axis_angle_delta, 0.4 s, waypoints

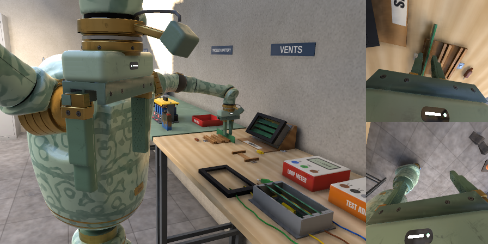R 351 -449 323, 0 0 -100, 0 -100 0, 110. L 310 729 43, 0 1 -100, -77 -63 -1, 22. Base. Camera 517 -727 443, -29 93 -23, 95 30 2

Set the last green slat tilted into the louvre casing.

right position: 0.0 0.0 0.0
left position: 0.0 0.0 -0.1; rotation: -0.76 0.65 0.07 0.5; gripper: 0.0
base: 0.0 0.0 0.0
